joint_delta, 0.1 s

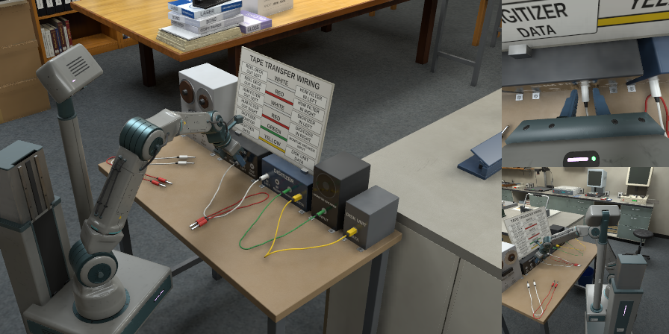R joints -55 25 30 92 -33 39 36, 225 608 58, 22 47 -85, 90 -43 0, 28. Torso joints 293. Base. Camera 975 -922 1086, -36 77 -53, 91 41 -1

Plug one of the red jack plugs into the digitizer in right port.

R506483503513505495499500 B500500500
